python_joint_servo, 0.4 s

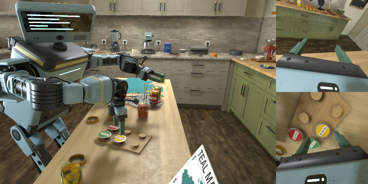R joints 120 27 -99 100 92 -82 29, 492 -91 86, 0 1 -100, 70 -72 0, 81. L joints 110 65 -85 129 15 -66 -99, 594 280 250, 96 1 -27, 1 -100 0, 94. Torso joints 407. Base. Camera 866 -842 553, -33 89 -32, 94 35 1
right.servo_j([2.097, 0.467, -1.722, 1.745, 1.603, -1.432, 0.501])
right.gripper.move(0.081)
left.servo_j([1.923, 1.131, -1.485, 2.247, 0.261, -1.148, -1.721])
left.gripper.move(0.094)
torso.move(0.407)
base.move(0.000, 0.000, 0.000)

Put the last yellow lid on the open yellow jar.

right.servo_j([2.058, 0.463, -1.738, 1.729, 1.565, -1.404, 0.494])
